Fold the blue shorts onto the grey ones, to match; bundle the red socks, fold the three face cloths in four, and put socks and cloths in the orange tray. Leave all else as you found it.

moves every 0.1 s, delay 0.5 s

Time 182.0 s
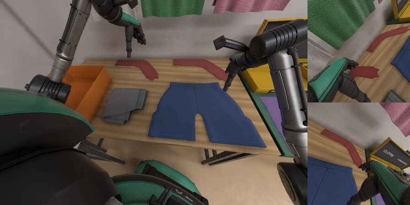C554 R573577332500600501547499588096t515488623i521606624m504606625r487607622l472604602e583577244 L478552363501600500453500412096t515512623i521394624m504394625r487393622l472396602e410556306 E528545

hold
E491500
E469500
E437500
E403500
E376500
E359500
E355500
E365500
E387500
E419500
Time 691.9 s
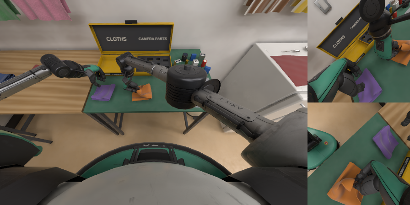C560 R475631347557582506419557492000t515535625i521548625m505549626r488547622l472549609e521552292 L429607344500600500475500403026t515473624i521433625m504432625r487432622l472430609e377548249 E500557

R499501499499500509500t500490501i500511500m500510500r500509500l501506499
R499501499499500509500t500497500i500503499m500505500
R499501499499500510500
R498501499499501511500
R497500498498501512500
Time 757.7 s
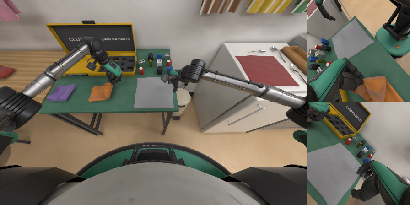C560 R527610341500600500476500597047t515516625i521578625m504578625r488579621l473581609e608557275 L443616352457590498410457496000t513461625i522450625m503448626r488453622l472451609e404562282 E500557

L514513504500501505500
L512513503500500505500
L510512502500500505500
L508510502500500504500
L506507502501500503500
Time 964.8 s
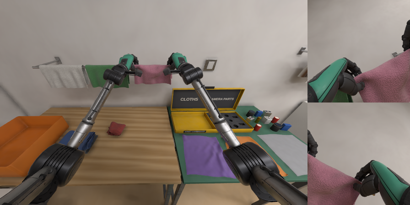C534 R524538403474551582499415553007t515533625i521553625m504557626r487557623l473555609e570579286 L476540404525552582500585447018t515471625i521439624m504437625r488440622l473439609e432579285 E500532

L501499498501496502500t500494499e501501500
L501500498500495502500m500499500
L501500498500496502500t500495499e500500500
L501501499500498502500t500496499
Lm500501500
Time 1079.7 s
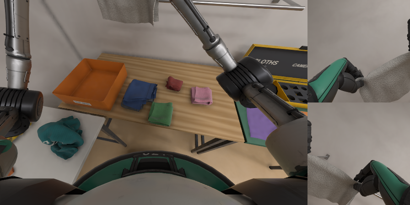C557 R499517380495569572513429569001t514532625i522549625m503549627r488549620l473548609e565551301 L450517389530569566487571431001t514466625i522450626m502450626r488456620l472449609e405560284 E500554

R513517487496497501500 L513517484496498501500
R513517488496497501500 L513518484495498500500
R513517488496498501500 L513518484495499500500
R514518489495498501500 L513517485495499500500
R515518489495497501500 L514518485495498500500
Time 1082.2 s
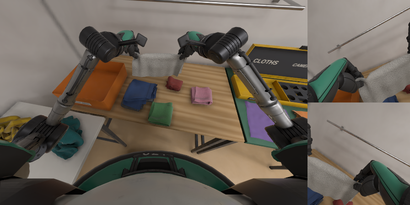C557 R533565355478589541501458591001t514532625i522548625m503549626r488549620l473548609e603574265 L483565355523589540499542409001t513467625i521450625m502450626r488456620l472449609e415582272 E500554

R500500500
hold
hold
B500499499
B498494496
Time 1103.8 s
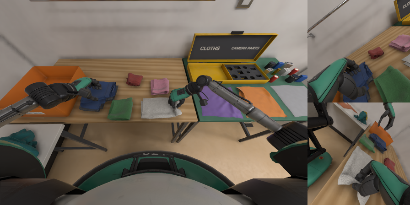C557 R532629329503600500400503501004t519532625i521551626m504551626r487547621l473549609e603574265 L430601329511597521499521402046t515484624i521423625m504422625r488422621l473420609e376551226 E500554

R497498500
hold
hold
R495496500500500498500
R489492500500500496500
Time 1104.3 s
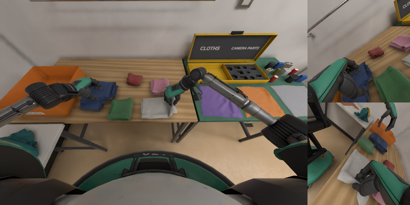C557 R526622329511599500401511501004t519532625i521551626m504551626r487547621l473549609e600574270 L430601329511597521499521402046t515484624i521423625m504422625r488422621l473420609e376551226 E500554

R484490500500500494500
R482491500500500493500
R481492501500500492500
R479494501500500492500
R477497500500499491500
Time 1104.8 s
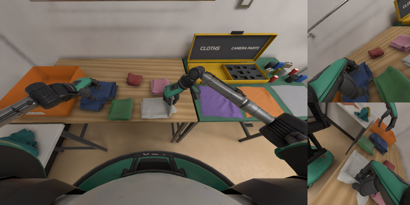C557 R524621329513599500401513501004t519532625i521551626m504551626r487547621l473549609e598574272 L430601330511597521499521402046t515484624i521423625m504422625r488422621l473420609e376551226 E500554

R476501500500499490500
R475504500501500490500
R475507500501500490500
R476509500500500490500
R477511500500500490500
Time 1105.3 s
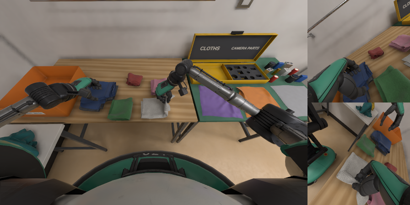C557 R515617329526597499403526501004t519532625i521551626m504550625r487547621l473549609e588573281 L430601329511597520499521402046t515484624i521423625m504422625r488422621l473420609e376551226 E500554

R479512500501500490500
R481513499501500491500
R484513499500500493500
R486513500500499494500
R488513500500499494500
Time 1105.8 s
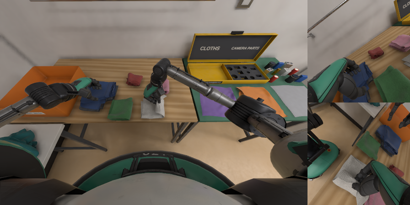C557 R502620329543590499410543500003t519532625i521550626m504550625r487547621l473549609e571573288 L430601329511597521499521402046t515484624i521423625m504422625r488422621l473420609e376551226 E500554

R490512500501500495500
R494507500
hold
hold
hold
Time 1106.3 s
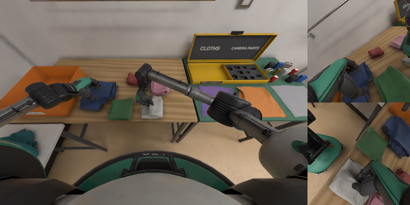C557 R494627329556583499417556500003t519532625i521550626m504550625r487547621l473549609e557572291 L430601329511597521499521402046t515484624i521423625m504422625r488422621l473420609e376551226 E500554

hold
R500500500500500504500t499530488
R501501500500500508500t498521492i499492496m500500498r499506501l498506501
R501501500499500510500t496504497i500508500m500512500r499515501l498516501
R500501500499500511500t496492499i500518501m500518501r500525502l499524500
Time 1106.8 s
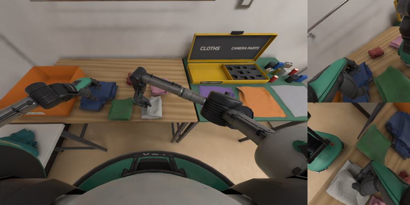C557 R492630330559581500419559501003t519532625i521550626m504550625r487547621l473549609e555572291 L430601330511597521499521402046t515484624i521423625m504422625r488422621l473420609e376551226 E500554

R500501501500500511500t496488500i500519500m500514500r500517500l501519499
R500501500500500511500t497487500i500517498m500514499r501509499l501510499
R499500500500500512500t499494500i500507498m500507499r501504499l501504499
R498500500500500513500t500499500i500501499m500503500
R498501500500501513500i500498501
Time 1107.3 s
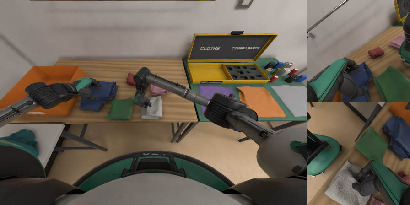C557 R492630330549587499413549500009t518533624i521556626m504557625r486556622l471559610e561574289 L430601330511597521499521402046t515484624i521423625m504422625r488422621l473420609e376551226 E500554

R497501500500501513500
R496500500500500513500
R496500500500500512500
R496500499500500512500
R496500500500500512500
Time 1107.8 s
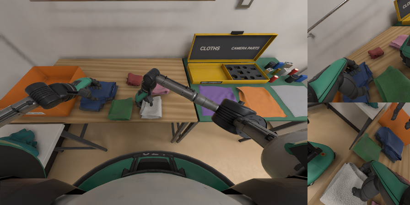C557 R490631330528596500404528500036t515521624i521573625m504572625r488572622l472574609e568578284 L430601329511597521499521402046t515484624i521423625m504422625r488422621l473420609e376551226 E500554

R496499500500500512500
R496499500500500511500
R496499500500500511500
R495500500500500510500
R495500500500500510500e503503494
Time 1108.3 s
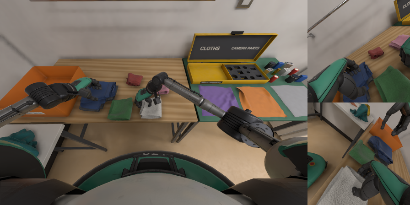C557 R487632330506600500400506500035t515522624i521572626m504572625r488572622l472574609e573582279 L430601329511597520499521402046t515484624i521423625m504422625r488422621l473420609e376551226 E500554

R494500499500500510500
R495499500500500509500
R494499500500500509500
R493500499500500509500
R494500500500500508500
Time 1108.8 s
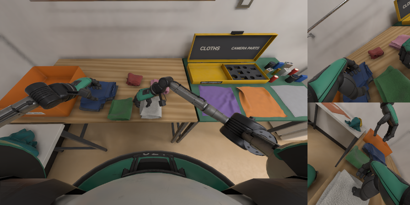C557 R484631330486599500401486500035t515522624i521572626m504572625r488572622l472574609e575585275 L430601329511597520499521402046t515484624i521423625m504422625r488422621l473420609e376551226 E500554

R494500500500500507500
R494500500500501507500
R493500500500501506500
R493500500500500505500
R492498500500500504500
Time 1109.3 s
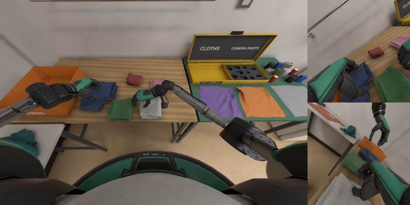C557 R480631330470595500405470500035t515522624i521572626m504572625r488572622l472574609e574588272 L430601330511597520499521402046t515484624i521423625m504422625r488422621l473420609e376551226 E500554

R492496500500500504500
R493494500
R494492499
R496489499500501500500
R499487500500502499500
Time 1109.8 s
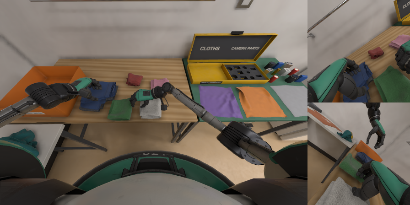C557 R476631330460592500408460500035t515522624i521572626m504572625r488572622l472574609e572590270 L430601330511597521499521402046t515484624i521423625m504422625r488422621l473420609e376551226 E500554

R502483501500504496500
R502479501499506494500
R504475502499508492500
R505475501499508491500
R504483501500505494500
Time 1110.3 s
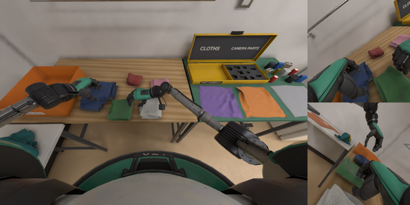C557 R473627330457590501410457501035t515522624i521572626m504572625r488572622l472574609e571589270 L430601330511597520499521402046t515484624i521423625m504422625r488422621l473420609e376551226 E500554

R501493500500502498500
hold
hold
R506498500500501500500 L500500501t500502500i500498500m500498500r500498500l500498500
R513495499500503500500 L500500502500499501500
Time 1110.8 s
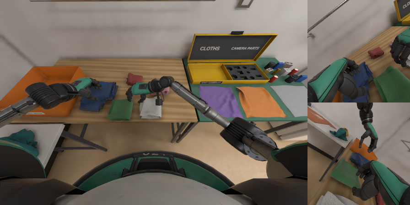C557 R476615331469595504406469513035t515522624i521572626m504572625r488572622l472574609e576586273 L430601330511597521499521402046t515484624i521423625m504422625r488422621l473420609e376551226 E500554

R517494498500504500500 L501499503
R518494498500504500500 L502499503
R519494498499504499500 L503499503
R520493498499505499500 L503500503
R521492498500505499500 L504500504
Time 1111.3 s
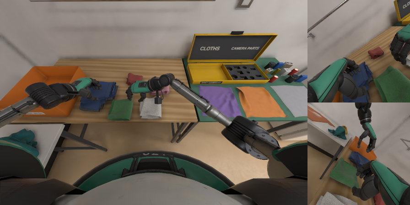C557 R477614331470595505406470515035t515522624i521572626m504572625r488572622l472574609e578586272 L430601330511597520499521402048t515485624i521422625m504422625r488421621l473419609e376551226 E500554

R523493497500505500500 L505500505500500501500
R525492497500506500500 L505500505
R527492496499507499500 L506499505e500500510
R528492496499507499500 L507500505499499500500e502505511
R529493495500507499500 L508500506e504512510
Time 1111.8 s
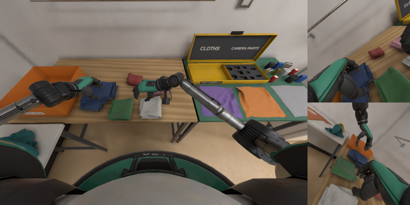C557 R487611330471596507407470523035t515522624i521572626m504572625r488572622l472574609e587585268 L431601332510597520500521402050t515486624i521421625m504421625r488420621l473418609e375550230 E500554

R530492495500507499500 L509500507500500501500
R532492495499508500500 L511500507500500501500
R534492495499508500500 L512500507
R535493494500509499500 L512500507500500501500
R536493494500509499500 L513500507
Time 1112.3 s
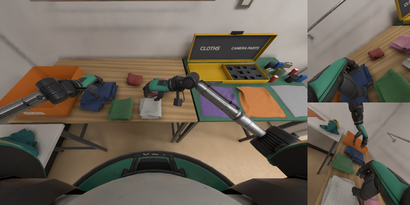C557 R501606328473596510410471534035t515522624i521572626m504572625r488572622l472574609e599581260 L434601334509598520500520402050t515486624i521421625m504421625r488420621l473418609e376552235 E500554

R538494494499509499500 L514500508499500501500
R541494493499510500500e530462475 L517501509
R542494492499511500500 L520502510
R539494492499510499500 L521503509500500501500
R535495493500509499500 L521503508
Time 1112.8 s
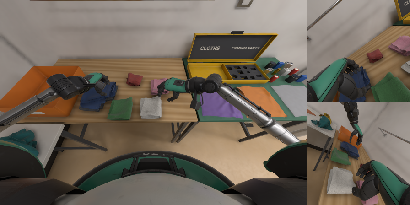C557 R519602325476596514417472547035t515522624i521572626m504572625r488572622l472574609e613572249 L440601338507598519500519402050t515486624i521421625m504421625r488420621l473418609e381563240 E500554

R532496494500508499500 L521503507500499501500
R528497493499508499500e508408507 L521503507
R527496493499507499500e498420507 L520504507499500501500
R529495494500507500500e494444496 L520504508
R534496492500509500500 L525504508500500501500
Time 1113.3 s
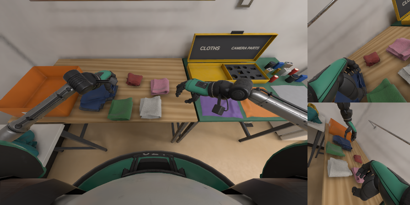C557 R540599321479596517426473562035t515522624i521572626m504572625r488572622l472574609e627547237 L450602343506598518499518402050t515486624i521421625m504421625r488420621l473418609e390573249 E500554

R542496488499511499500 L532506509500500501500
R547495487499512499500 L536508511
R547495487499513500500 L537508512499500501500e530509522
R544496487499512500500 L534508511e528506521
R541497487500512499500 L531508510500500501500
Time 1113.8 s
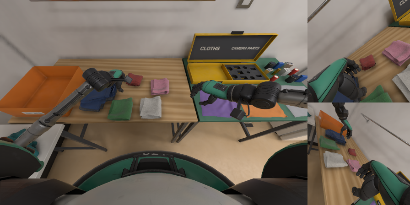C557 R556597317482596520436473572035t515522624i521572626m504572625r488572622l472574609e627512235 L461604347504598517500517401050t515486624i521421625m504421625r488420621l473418609e400581256 E500554

R538498488500511499500 L528508509500500501500
R535497489500510499500 L525507508
R533498489499510499500 L522507507
R531498489499509500500 L521508507500500501500
R530497489499509500500 L520508507
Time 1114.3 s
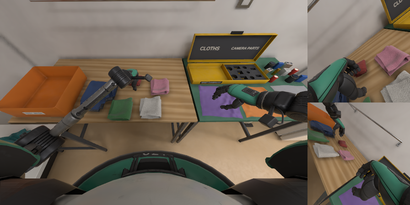C557 R580594311487596523453474584035t515522624i521572626m504572625r488572622l472574609e622499220 L479609352502599516499516401050t515486624i521421625m504421625r488420621l473418609e415586267 E500554

R529498489500509500500 L519508506499500500500
R527498490500508500500 L518508505
R526498490500508500500 L517508505
R524498490500508499500 L515508505
R522498491500507499500 L514508505500499501500
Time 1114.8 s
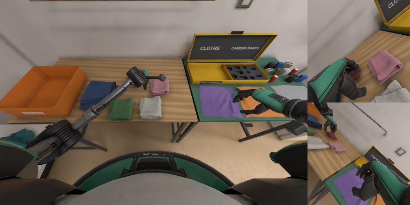C557 R598593305491597524469474592035t515522624i521572626m504572625r488572622l472574609e617492214 L492613357500599515499515401050t515486624i521421625m504421625r488420621l473418609e427587272 E500554

R520498491499506500500 L514508504
R519499491499506500500 L513507504500500500500
R518499492500506500500 L511507504
R516499492500506500500 L510507503
R515499492500505500500 L509507502500500500500
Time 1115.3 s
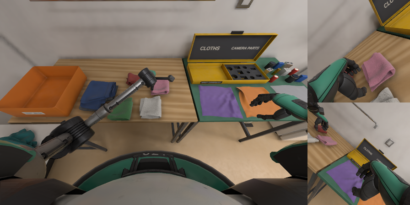C557 R612592300495597526484474595035t515522624i521572626m504572625r488572622l472574609e614490209 L501617359500599514499514401050t515486624i521421625m504421625r488420621l473418609e435587275 E500554

R514499493500505499500 L509507502
R512499493500504499500 L508506503e506497504
R511500494500504500500 L507505502500500500500
R508500495500503500500 L505504502
hold
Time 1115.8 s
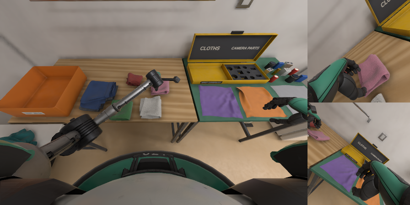C557 R621592295498597526494474596035t515522624i521572626m504572625r488572622l472574609e612488208 L507621361500599514500514401050t515486624i521421625m504421625r488420621l473418609e441587276 E500554

hold
R500500500
hold
L500501500
L501503500
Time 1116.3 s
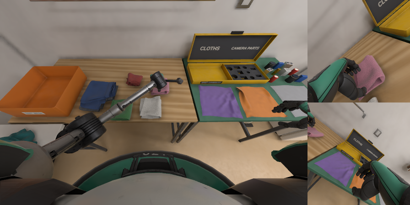C557 R627592292500597526500474597035t515522624i521572626m504572625r488572622l472574609e611488206 L511624363500599513499513401050t515486624i521421625m504421625r488420621l473418609e444586278 E500554

L501505499499500500500
L501505499
L501506500
L501506500
L501505500
L501505500
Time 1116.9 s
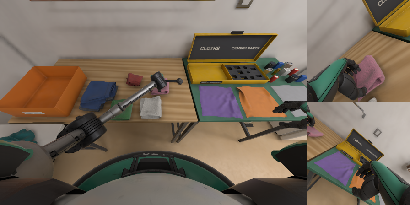C557 R627592292500597526500474597035t515522624i521572626m504572625r488572622l472574609e611488206 L511625363500599513500513401050t515486624i521421625m504421625r488420621l473418609e444586277 E500554

L501505500
L500506500
L500506500
L500506500
L500505500
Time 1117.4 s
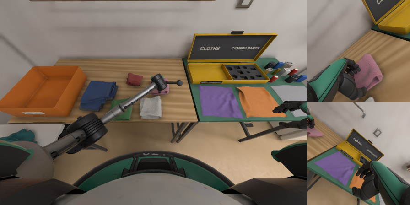C557 R627592292500597526500474597035t515522624i521572626m504572625r488572622l472574609e611488206 L512628362500599513500513401050t515486624i521421625m504421625r488420621l473418609e445587277 E500554

L500505500
L499505500
L499505500
L500506500
L500505499
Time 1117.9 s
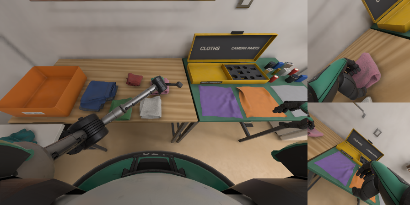C557 R627592292500597526500474597035t515522624i521572626m504572625r488572622l472574609e611488206 L512632362500599513499513401050t515486624i521421625m504421625r488420621l473418609e445587276 E500554

L500505499
L500504500
L500504500
hold
hold
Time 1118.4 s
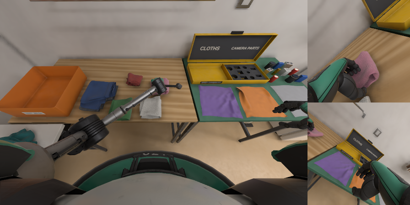C557 R627592292500597526500474597035t515522624i521572626m504572625r488572622l472574609e611488206 L512634363500599513500513401050t515486624i521421625m504421625r488420621l473418609e446587276 E500554

L500500500
hold
hold
hold
hold
